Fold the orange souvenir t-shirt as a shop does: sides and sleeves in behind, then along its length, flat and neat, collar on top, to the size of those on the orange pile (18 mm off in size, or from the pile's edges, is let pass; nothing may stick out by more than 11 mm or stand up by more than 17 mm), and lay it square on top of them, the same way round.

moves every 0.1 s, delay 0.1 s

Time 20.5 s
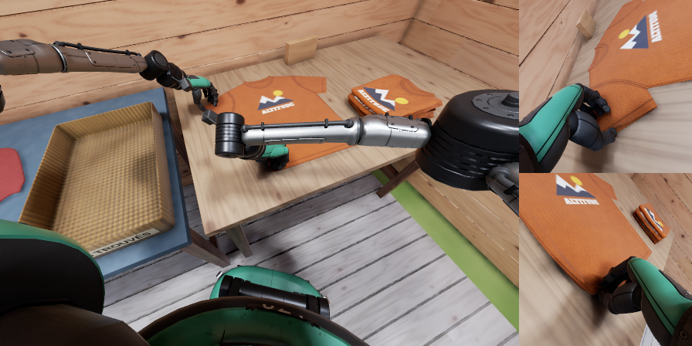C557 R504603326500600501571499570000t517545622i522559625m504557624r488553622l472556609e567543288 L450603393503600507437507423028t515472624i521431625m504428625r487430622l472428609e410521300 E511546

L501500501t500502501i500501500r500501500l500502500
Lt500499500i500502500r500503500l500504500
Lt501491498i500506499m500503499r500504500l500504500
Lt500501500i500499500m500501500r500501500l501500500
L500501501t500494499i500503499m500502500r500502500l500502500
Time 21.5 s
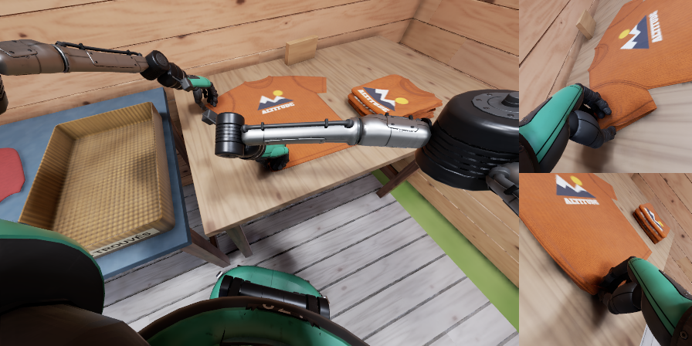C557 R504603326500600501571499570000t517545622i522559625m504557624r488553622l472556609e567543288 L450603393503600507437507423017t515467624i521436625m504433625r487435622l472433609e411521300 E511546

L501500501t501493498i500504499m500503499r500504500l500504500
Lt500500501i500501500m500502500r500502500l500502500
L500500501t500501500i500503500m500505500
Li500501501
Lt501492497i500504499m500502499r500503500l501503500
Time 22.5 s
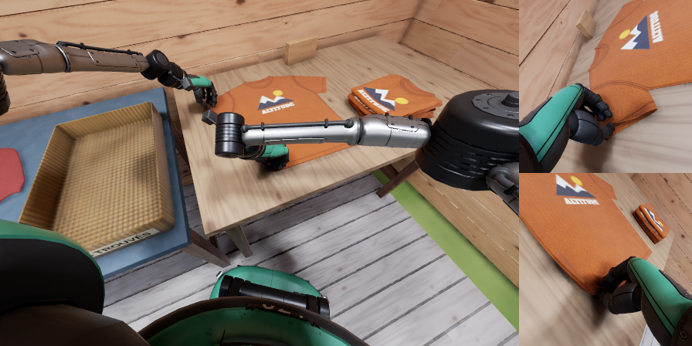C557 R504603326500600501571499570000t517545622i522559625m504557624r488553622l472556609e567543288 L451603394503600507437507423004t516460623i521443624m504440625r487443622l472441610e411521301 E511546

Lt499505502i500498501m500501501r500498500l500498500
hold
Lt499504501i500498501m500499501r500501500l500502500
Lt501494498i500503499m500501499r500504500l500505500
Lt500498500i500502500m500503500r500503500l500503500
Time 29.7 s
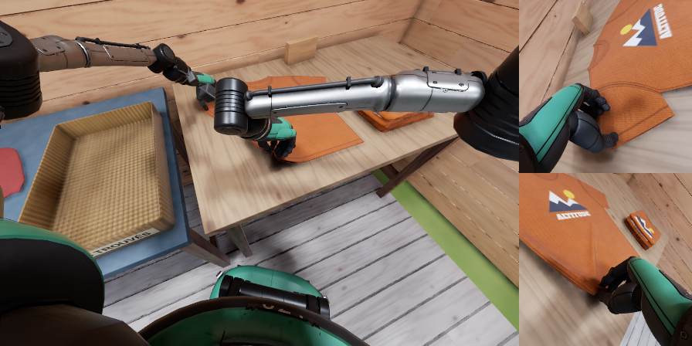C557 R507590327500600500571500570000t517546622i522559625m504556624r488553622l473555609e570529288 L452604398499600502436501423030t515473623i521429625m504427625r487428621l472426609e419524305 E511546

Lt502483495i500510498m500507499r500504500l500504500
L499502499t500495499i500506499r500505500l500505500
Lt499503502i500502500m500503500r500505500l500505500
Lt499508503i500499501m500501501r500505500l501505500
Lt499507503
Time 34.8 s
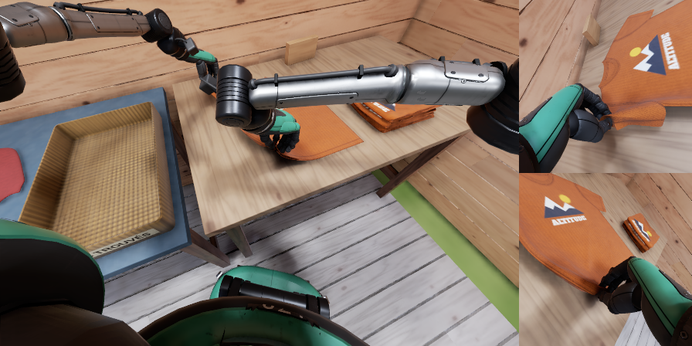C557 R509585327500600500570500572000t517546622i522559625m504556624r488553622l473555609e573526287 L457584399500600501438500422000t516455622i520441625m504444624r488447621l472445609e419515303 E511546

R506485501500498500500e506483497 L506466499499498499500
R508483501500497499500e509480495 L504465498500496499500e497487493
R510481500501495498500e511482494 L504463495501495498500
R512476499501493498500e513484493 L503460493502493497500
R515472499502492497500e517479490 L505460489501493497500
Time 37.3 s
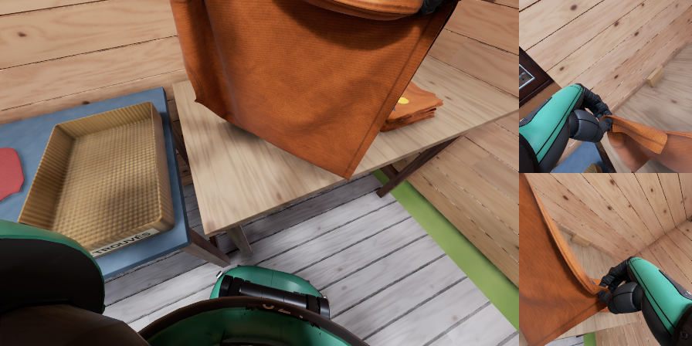C557 R551514315515594532504468594000t517546622i522560626m504556624r488553622l473555609e618503242 L472497352515594532506531405000t515455622i520441625m504444625r488447621l472445609e403477257 E511546

R515479492505493499500 L507479473504493498500e501496489
R514481492504493499500 L507481474504493499500e503496491
R514481492504494499500 L508482475503493499500e503496494
R513482492504494498500 L508482476503494499500
R512483493504494498500 L507484477503495499500
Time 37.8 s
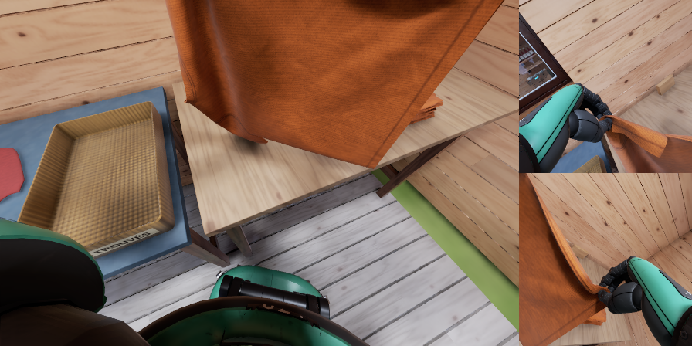C557 R558504311513591540492460591000t517546622i522560626m504556624r488553622l473555609e623507233 L475486339513591540519538409000t515455622i520441625m504444625r488447621l472445609e404475252 E511546

R511485493503494499500 L506485478503495499500e503496495
R510486493503495499500 L506487479503495498500e502498499
R509488494503496499500 L506488482503495499500e504496497
R508489495502496499500 L506489484502496499500e505495495
R507490495502496499500 L505490485502496499500e504497498
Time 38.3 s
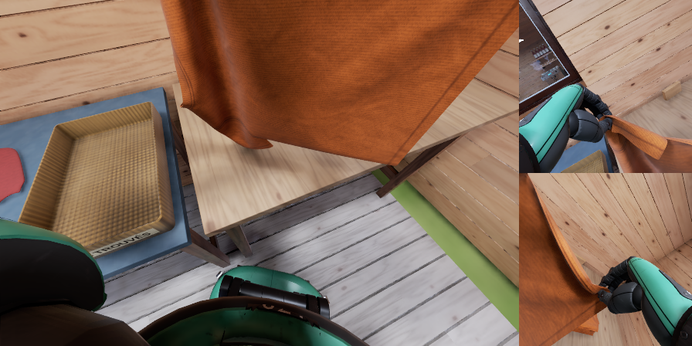C557 R563497308511588547483455588000t517546622i522560626m504556624r488553622l473555609e625510227 L479479329511588546527542414000t515455622i520441625m504444625r488447621l472445609e406472250 E511546

R507491495502497499500 L504492486502497499500t504477488e503498501
R505494497502498500500 L503495490e502499501
L502497495500499500500e502499501
L501499498
R500499500
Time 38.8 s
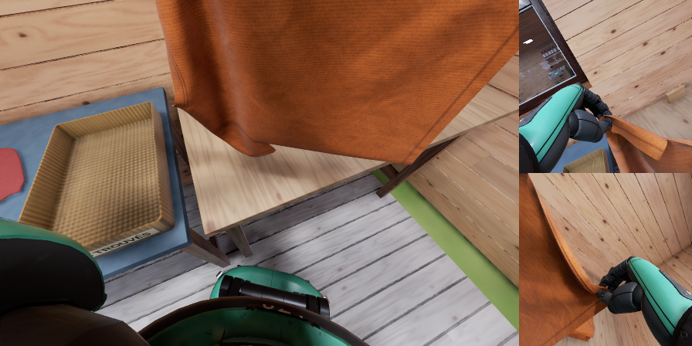C557 R566494307510586549479453586000t517546622i522560626m504556624r488553622l473555609e626511225 L480476324510587548531544415000t515455622i520441625m504444625r488447621l472445609e407472250 E511546

hold
hold
hold
hold
L500499500
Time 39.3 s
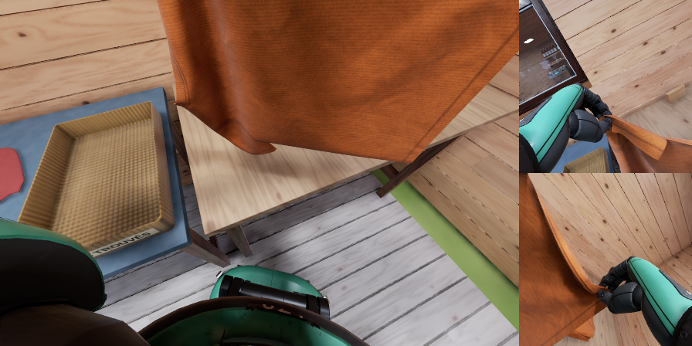C557 R566494307510586549479453586000t517546622i522560626m504556624r488553622l473555609e626511225 L480476324510587548531544415000t515455622i520441625m504444625r488447621l472445609e407472250 E511546

hold
hold
L500499500501500500500
hold
hold
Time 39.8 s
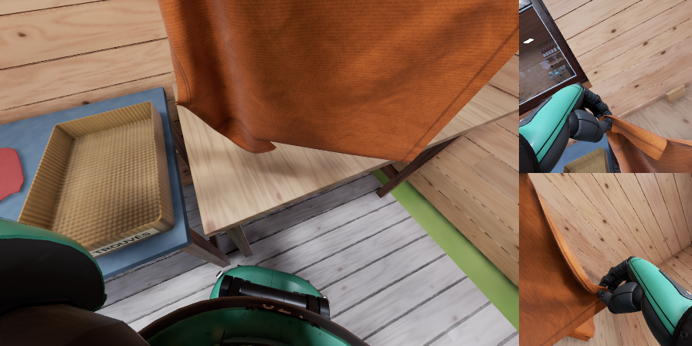C557 R566494307510586549479453586000t517546622i522560626m504556624r488553622l473555609e626511225 L480476324510587549531544416000t515455622i520441625m504444625r488447621l472445609e407472250 E511546

hold
hold
B500496504
B500489512
B500479522
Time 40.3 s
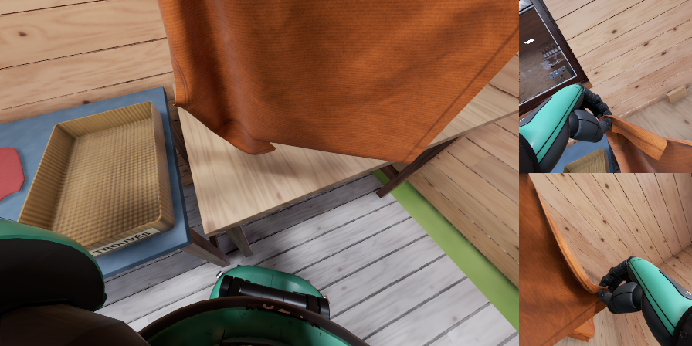C557 R566494307510586549479453586000t517546622i522560626m504556624r488553622l473555609e627511224 L480476324510587549531544416000t515455622i520441625m504444625r488447621l472445609e408472250 E511546

B500470531
L504499498 B500462539
B500456547
B500450554
B501445559
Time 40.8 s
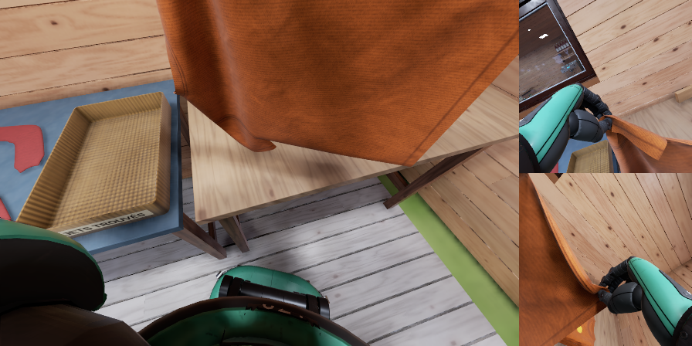C557 R566494307510586549479453586000t517546622i522560626m504556624r488553622l473555609e626511225 L480476324510587549531544416000t515455622i520441625m504444625r488447621l472445609e407472250 E511546

B501441562
B502439564
B501439565
B502440565
B501442562
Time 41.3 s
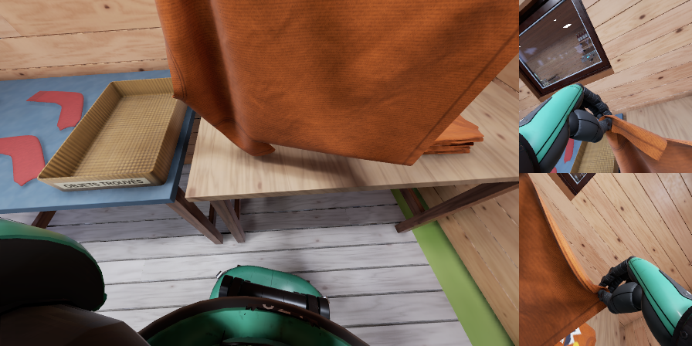C557 R566494307510586549479453586000t518546622i522560626m504556624r488553622l473555609e626511225 L480476324510587549531544416000t515455621i520441625m504444625r488447621l472445609e406472250 E511546

B501445558
B500451552
B501457546
B500464538
B500472530
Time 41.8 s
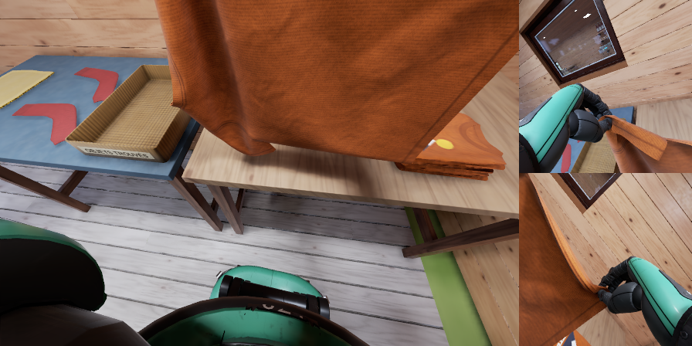C557 R566494307510586549479453586000t518546622i522560626m504556624r488553622l473555609e625511225 L480476324510587549531544416000t515455621i520441625m504444625r488447621l472445609e406472250 E511546

B499482520
B500491510
hold
hold
hold
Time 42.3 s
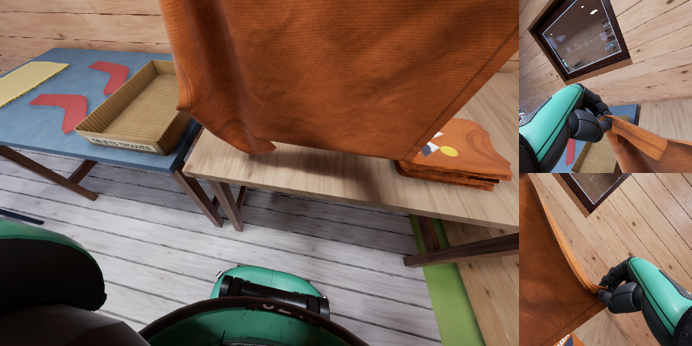C557 R566494307510586549479453586000t518546622i522560626m504556624r488553622l473555609e626511225 L480476324510587549531544416000t515454621i520441625m504444625r488447621l472445609e407472250 E511546

hold
hold
hold
hold
hold
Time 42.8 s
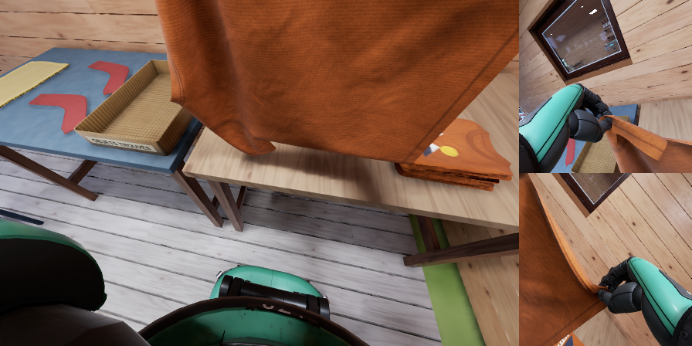C557 R566494307510586549479453586000t518546622i522560626m504556624r488553622l473555609e626511225 L480476324510587549531544416000t515454621i520441625m504444625r488447621l472445609e407472250 E511546

hold
hold
hold
hold
hold
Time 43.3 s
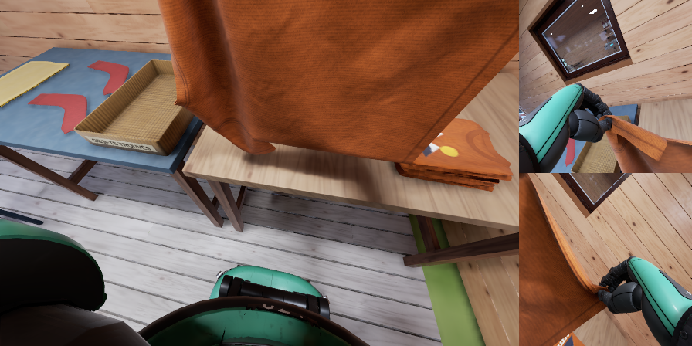C557 R566494307510586549479453586000t518546622i522560626m504556624r488553622l473555609e626511225 L480476324510587549531544416000t515454621i520441625m504444625r488447621l472445609e407472250 E511546

hold
hold
hold
hold
hold
hold
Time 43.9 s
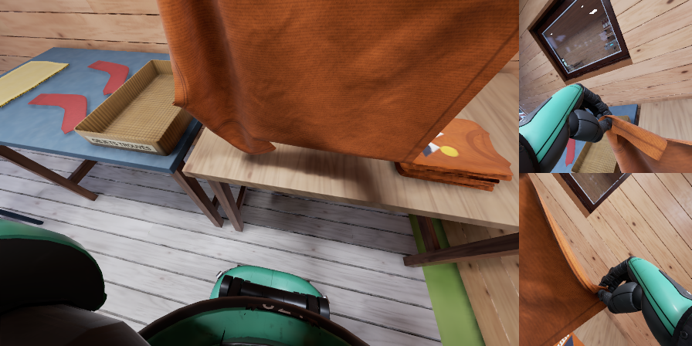C557 R566494307510586549479453586000t518546622i522560626m504556624r488553622l473555609e626511225 L480476324510587549531544416000t515454621i520441625m504444625r488447621l472445609e407472250 E511546

hold
hold
hold
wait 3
R499500497 L499500497
R499501493 L499501494
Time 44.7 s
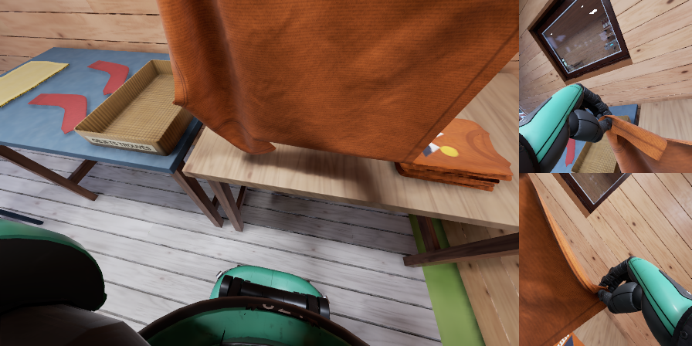C557 R566494306510587549479453586000t518546622i522560626m504556624r488553622l473555609e626511224 L480476324510587549531544416000t515454621i520441625m504444625r488447621l472445609e406472250 E511546

R498502489 L498502490
R497502487 L498502488
R497503485500501500500 L498502487500501500500
R497503485 L498502486
R497503485 L497503486
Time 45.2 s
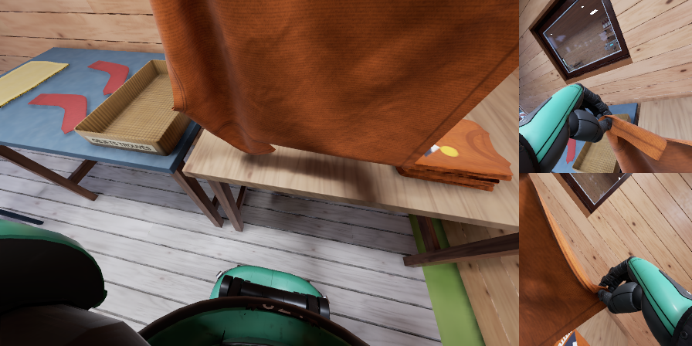C557 R564495300510586549480453586000t518546622i522560626m504556624r488553622l473555609e627513221 L479477318510587549530544416000t515454621i520441625m504444625r488447621l472445609e404473247 E511546

R497502486 L497502487
R498502488499500500500 L498502490
R498501491 L499501492
R499501495
R500501499 L500500499
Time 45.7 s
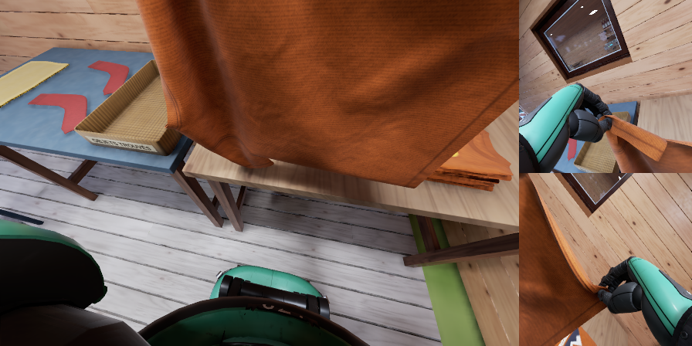C557 R563496295510587549480454586000t518546622i522560626m504556624r488553622l473555609e627513219 L478478313510587549530544416000t515454621i520441625m504444625r488447621l472445609e402474246 E511546

R501502506 L501501506
R503504513 L503503513
R504507520 L504506520
R505510525 L505508524
R506512528 L506510528
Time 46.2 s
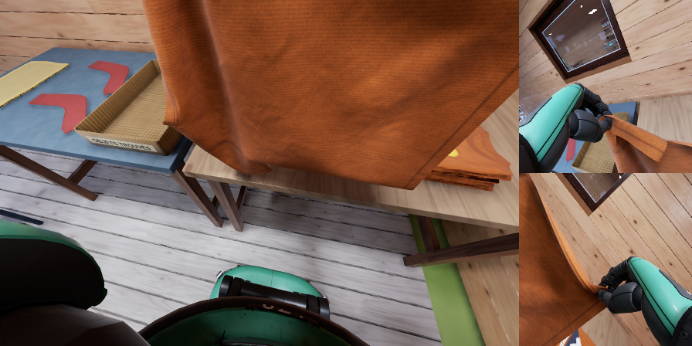C557 R565499302510587548480454587000t518546622i522560626m504556624r488553622l473555609e627514221 L480480320510587549530544415000t515454621i520441625m504444625r488447621l472445609e404473248 E511546

R507514530 L507513531
R507517532 L507515532
R507520534e500503507 L507518533500501500500e506503525
R508522535500500500500 L507521534e505507531
R508524535 L507523536499500500500e507507530
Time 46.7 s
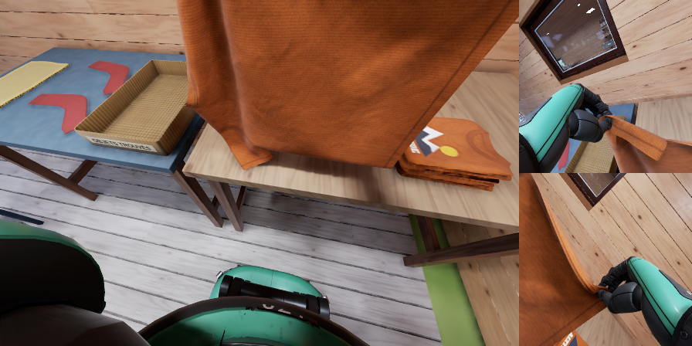C557 R568508318510587548480454587000t518546622i522560626m504556624r488553622l473555609e627516226 L483489336510587548529544415000t515454621i520441625m504444625r488447621l472445609e408474259 E511546

R507527534499500500500 L507525535e508508530
R507529533 L508527534e508509529
R507529531 L507528531500500500500e507510527
R506530529500500500500 L507528529e506512527
R506529526 L506528527499500500500e506512524
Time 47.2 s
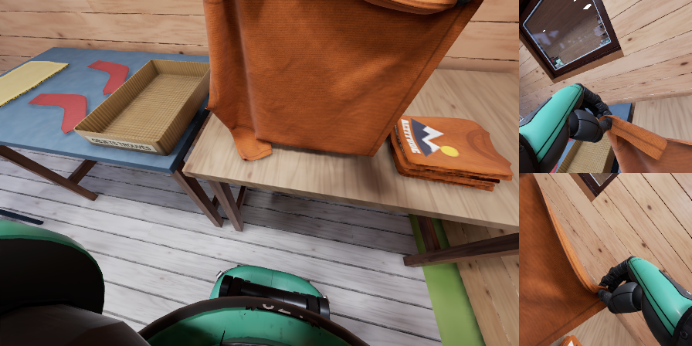C557 R572522335510588547480456587000t518546622i522560626m504556624r488553622l473555609e627519231 L487503353510588547529543414000t515454621i520441625m504444625r488447621l472445609e412478273 E511546

R505529524 L505528524e505513523
R504527521499500500500 L504526521e503515521
R504523518 L504522517e503513517
R503520513 L503519514
R503516510 L502515510500500500500
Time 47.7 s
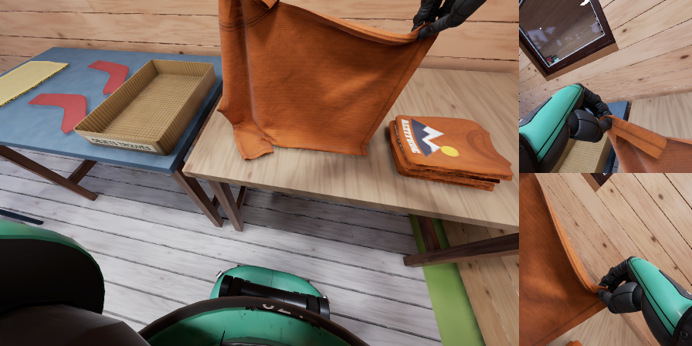C557 R574535345510588545480457588000t518546622i522560626m504556624r488553622l473555609e626522236 L489515363510588546529542414000t515454621i520441625m504444625r488447621l472445609e414484282 E511546

R501508505 L501508505
L500503501
hold
hold
hold
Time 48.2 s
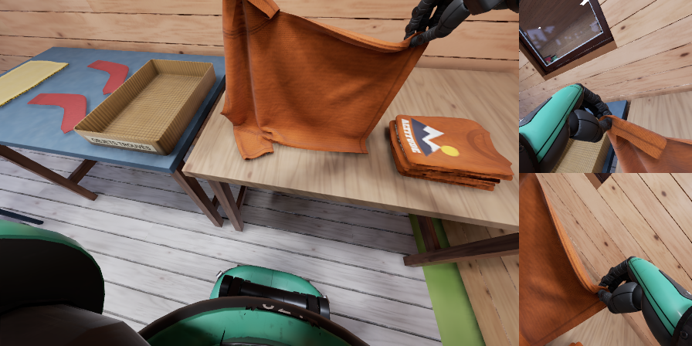C557 R574537346510588546480457588000t518546622i522560626m504556624r488553622l473555609e626522237 L489517365510588546529542414000t515454621i520441625m504444625r488447621l472445609e415484283 E511546

hold
L500499500
hold
hold
R498499499 L498499498 B501500499
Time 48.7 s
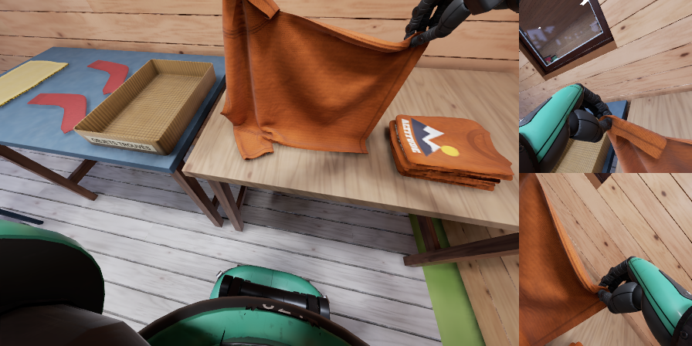C557 R574537346510588546480457588000t518546622i522560626m504556624r488553622l473555609e626522236 L489517365510588546529542414000t515454621i520441625m504444625r488447621l472445609e415484283 E511546

R495499499 L494500497 B503499497
R492499499500499500500 L490500495500499500500 B505498495
R489500499 L488500494500498500500 B506497493
R486501497500498500500 L486499492500498500500 B508496491
R482500496500497500500 L482499490500498500500 B510495489
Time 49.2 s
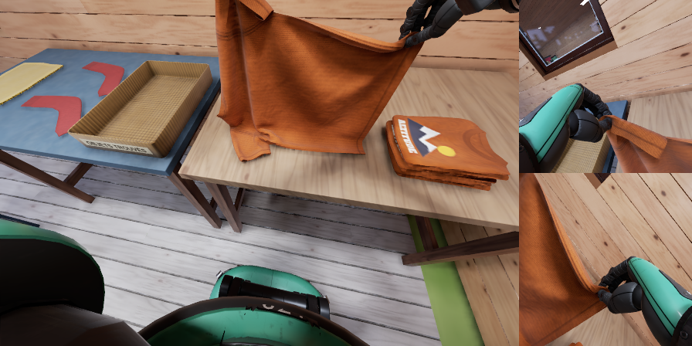C557 R570537345509588546479457588000t518546622i522560626m504556624r488553622l473555609e625522238 L485517362509588547531542415000t515454621i520441625m504444625r488447621l472445609e411485281 E511546

R480499495500497501500 L479499488499497500500 B512494487
R479500496500497501500 L477500487499497500500 B513494486
R477500495500497500500e496493508 L475500486500497500500 B514494485
R476500494500497500500 L473500484500496500500 B514493484
R474499493500496500500 L472499483500496500500 B515493483
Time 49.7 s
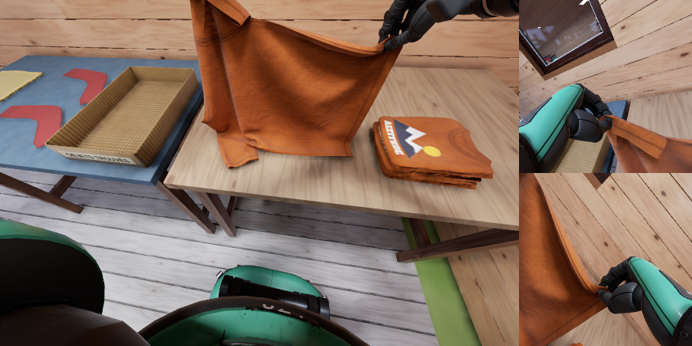C557 R559537343506588547475456586000t518546622i522560626m504556624r488553622l473555609e624520242 L473517355507588547535542416000t515454621i520441625m504444625r488447621l472445609e401489274 E511546

R474501492500496500500 L473500481500496500500 B516492483
R475500492500496500500 L474500482500496500500 B516493483
R474500493500496500500 L473500483499496500500 B515492482
R475499492500497500500 L474499482499497501500 B515493483
R475498491500497500500 L475499481500497500500 B515493484
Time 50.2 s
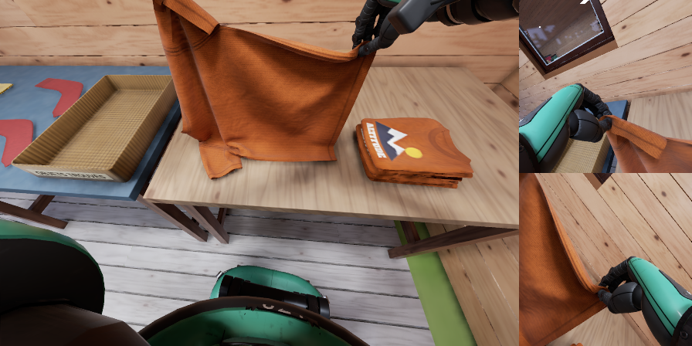C557 R546538339504588547469456584000t518546622i522560626m504556624r488553622l473555609e621519247 L459517346504588547540541418000t515454621i520441625m504444625r488447621l472445609e390497267 E511546

R478499492500497500500 L477500483500497500500 B514494485
R480500494500497500500 L479500486500497500500 B512494486
R482500494500497500500 L482499487499497501500 B511495488
R485499493 L485499487 B509495490
R488499494500498500500e496493504 L487500489500498500500 B508496491
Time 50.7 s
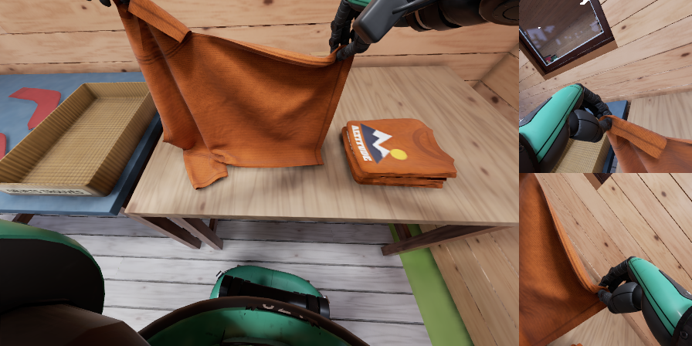C557 R536538336501588547465456583000t518546622i522560626m504556624r488553622l473555609e618518252 L449517339501588547544541420000t515454621i520441625m504444625r488447621l472445609e383505262 E511546

R490499496e497494503 L490500492 B506497493
R494499497e497497503 L493499494500499500500 B504498495
R496500498
hold
L500499498500499500500
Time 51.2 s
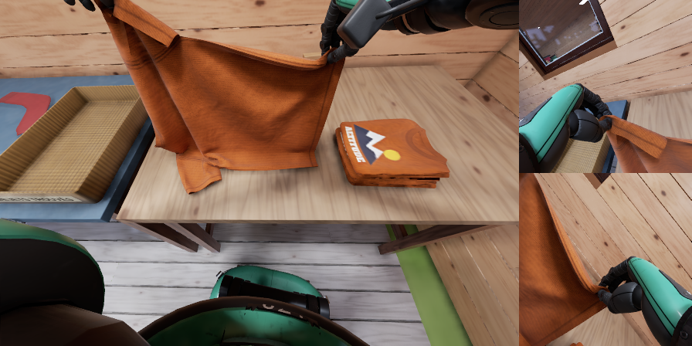C557 R533538335501588547464456583000t518546622i522560626m504556624r488553622l473555609e617517253 L446517337501588547545542421000t515454621i520441625m504444625r488447621l472445609e382509261 E511546

R500499500
L500500500
hold
hold
hold
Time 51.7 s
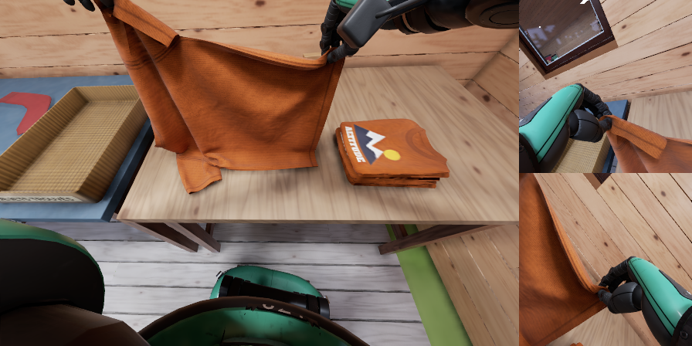C557 R533538335501588547464456583000t518546622i522560626m504556624r488553622l473555609e617517253 L446518337501588547545541421000t515454621i520441625m504444625r488447621l472445609e382509261 E511546

hold
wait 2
R500503504 L500503504
R500507509 L500507509
R500511513 L499510513
R500512516499500500500 L499512516
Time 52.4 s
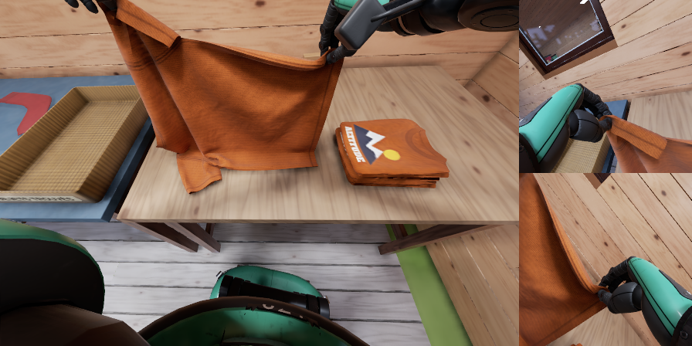C557 R533539337501588547464456583000t518546622i522560626m504556624r488553622l473555609e617518255 L446519339501588547545541421000t515454621i520441625m504444625r488447621l472445609e382509262 E511546

R500514518 L499514518499500500500
R500516520 L500516520
R500519522 L500517522
R500520524500500500500 L499519524
R500521526499500500500e492506512 L499521526500500500500
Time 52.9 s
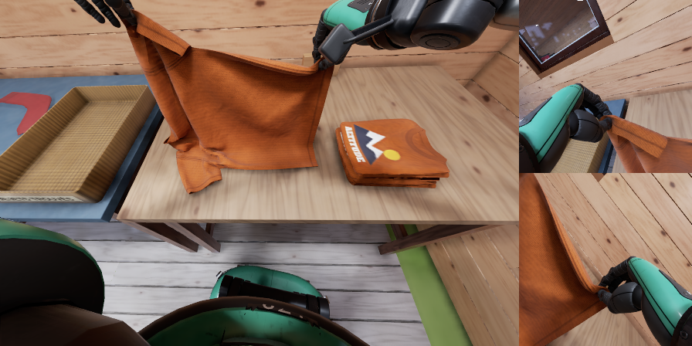C557 R533548347501589546464457583000t518546622i522560626m504556624r488553622l473555609e614522260 L446527349501589546545541421000t515454621i520441625m504444625r488447621l472445609e384508265 E511546

R501523527 L499523528499500500500
R501524528 L500524529
R500527529499500500500 L500525529
R500526530 L500526530500500500500
R501527530 L500527530499500499500
